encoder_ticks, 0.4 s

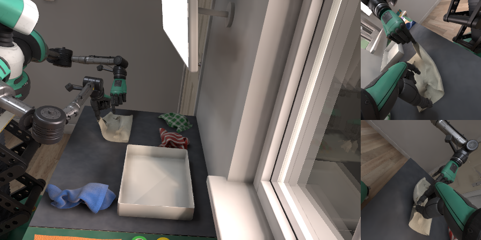R joints 86 29 -82 112 78 -58 -9, 417 86 94, 10 1 -99, 4 100 1, 0, tips 15 39 124, 17 53 125, 7 45 64, -11 43 57, -22 41 52. L joints 44 62 -30 101 101 -82 -70, 474 259 65, 9 0 -100, 6 100 0, 56, tips 15 3 125, 15 -93 125, 6 -44 74, -10 -40 66, -21 -39 60. Torso joints 186. Base. Camera 620 -1323 808, 10 89 -44, 99 -5 13
3030,2382,1119,3320,2931,1393,1949,0,15,39,124,17,53,125,7,45,64,-11,43,57,-22,41,52,2552,2754,1703,3201,3194,1117,1246,56,15,3,125,15,-93,125,6,-44,74,-10,-40,66,-21,-39,60,186,0,0,2048

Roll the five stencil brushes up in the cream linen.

3030,2382,1119,3320,2931,1393,1949,0,16,45,122,18,46,123,7,45,63,-11,43,57,-22,41,52,2569,2733,1688,3187,3187,1091,1222,46,15,-5,124,15,-87,125,6,-44,74,-10,-40,66,-21,-39,60,186,0,0,2048
